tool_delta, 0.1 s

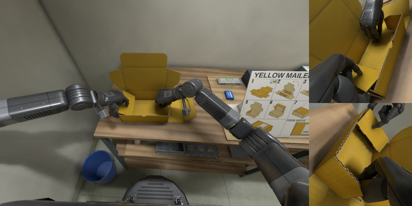R 43 563 428, -4 96 27, -99 -7 8, 0, tips 16 40 124, 19 54 126, 5 51 124, -13 50 120, -27 52 109. L -159 508 365, 7 99 9, -66 11 -74, 26, tips 14 -18 124, 16 -76 126, 6 -44 70, -10 -40 63, -21 -39 57. Base. Head 2 50. Camera 1402, 0 78 62, 100 0 0

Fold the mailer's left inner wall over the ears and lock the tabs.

R506496519502502499500t502521491i501485494m500497499r501500500l500500500 L498494502498500496478t502486497i501513497m500500498r500500498l501500498 B500500500
